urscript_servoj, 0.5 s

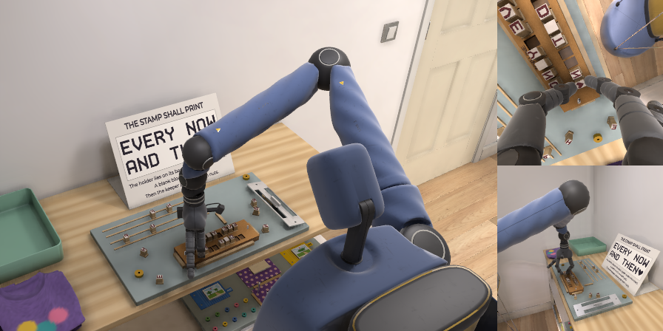R joints 116 15 -113 117 -65 19 38, 599 49 66, -6 -1 -100, -88 47 5, 65, tips 0 -17 176, 15 16 178, -15 126 155. Torso joints 551. Base. Camera -498 650 1310, 66 -46 -60, -54 -84 6
servoj([2.0267, 0.2605, -1.9652, 2.0405, -1.1360, 0.3324, 0.6699])
rq_move(145)
set_thumb([0.000, -0.017, 0.176])
set_index([0.015, 0.016, 0.178])
set_middle([-0.015, 0.126, 0.155])
set_torso([0.551])
set_base([0.000, 0.000, 0.0000])

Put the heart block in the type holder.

rq_move(133)
set_thumb([0.000, -0.019, 0.177])
set_index([0.015, 0.024, 0.179])
set_middle([-0.015, 0.126, 0.156])
